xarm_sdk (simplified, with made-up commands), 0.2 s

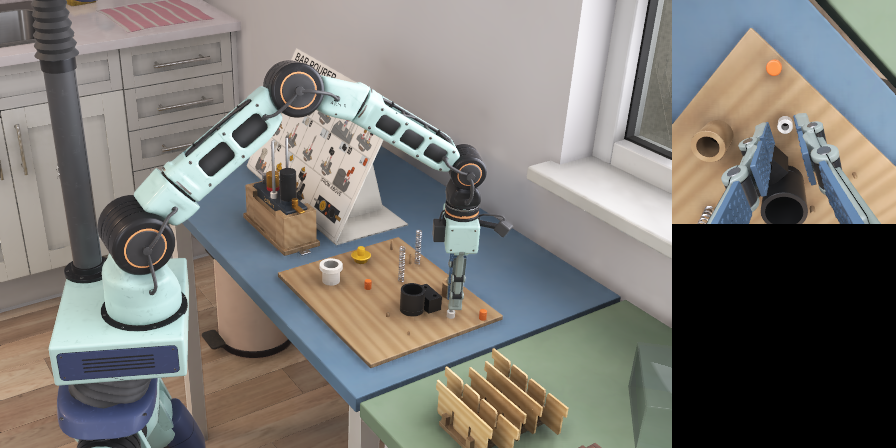R 620 93 52, 0 1 -100, -15 -99 -1, 25. Base. Camera 188 -1323 1001, 12 87 -48, 99 -13 1
arm.set_servo_cartesian([619.8, 93.3, 51.7, -179.3, -0.1, -8.8])
arm.set_gripper_position(151)
base.move(0.0, 0.0, 0.0)

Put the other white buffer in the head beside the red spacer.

arm.set_servo_cartesian([618.8, 93.5, 46.3, -179.3, -0.1, -8.8])
